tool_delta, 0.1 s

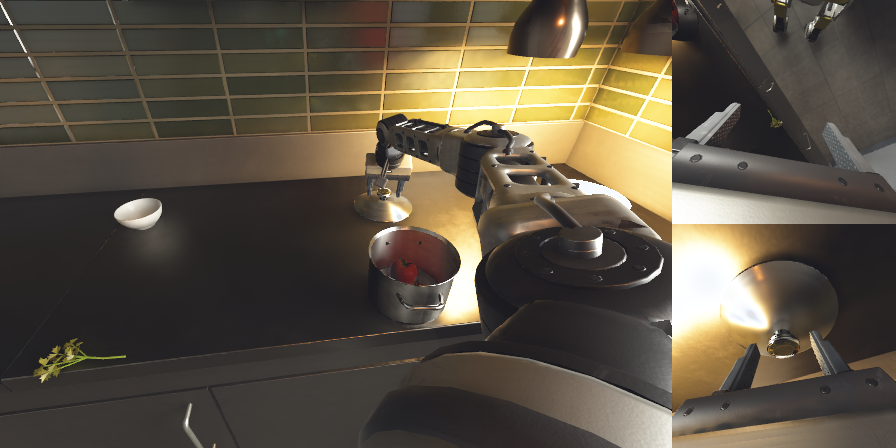R 133 410 728, 4 93 37, -100 0 10, 68. L -219 12 120, 0 100 0, -61 0 -80, 110. Camera 465, 0 58 81, 100 0 0

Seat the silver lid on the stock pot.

R500501501500500500500 L500500500
